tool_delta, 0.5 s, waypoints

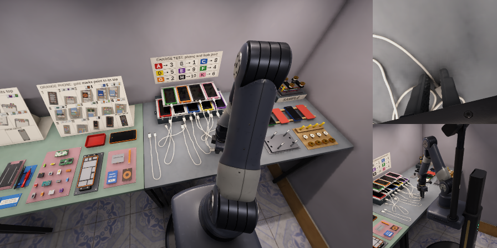R 171 723 383, 0 100 -1, -21 -1 -98, 18. Base. Head -11 52. Camera 735, 0 79 61, 100 0 0

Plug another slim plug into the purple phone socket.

R488500500500500500500 B500500500 E500500
